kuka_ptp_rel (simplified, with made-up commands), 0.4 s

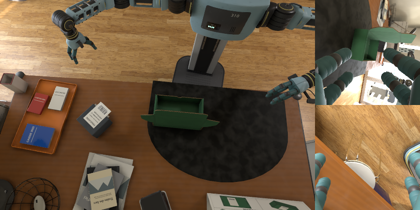R joints 81 88 -65 63 -97 103 6, 366 -661 120, 0 0 -100, -86 51 0, 106, tips 19 -61 131, 19 61 131, -19 61 131, -19 -61 131. L joints 105 106 -102 127 -42 43 -55, 436 260 191, 53 -76 -38, 22 -31 93, 39, tips 19 28 131, 19 -28 131, -19 -28 131, -19 28 131. Torso joints 586. Base. Camera 859 -129 980, -33 -10 -94, -24 97 -2

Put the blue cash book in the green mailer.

R: PTP_REL {A1 -0.04, A2 -0.15, A3 -0.04, A4 -0.46, A5 -0.02, A6 -0.10, A7 -0.30}
R: GRIP(106.5)
L: PTP_REL {A1 -0.05, A2 -0.10, A3 0.13, A4 0.18, A5 -0.24, A6 -0.15, A7 0.34}
SET_base({forward 0.0, left -9.0, turn_left 0.74})
